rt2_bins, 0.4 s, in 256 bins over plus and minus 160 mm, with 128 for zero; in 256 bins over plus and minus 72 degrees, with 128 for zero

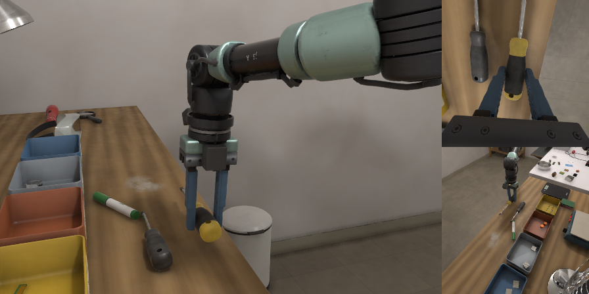R 454 -151 953, 7 0 -100, -100 0 -7, 33. Camera 618 420 1262, -31 -90 -30, -95 32 0

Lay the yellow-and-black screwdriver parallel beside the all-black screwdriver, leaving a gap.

0 128 128 113 128 128 129 254
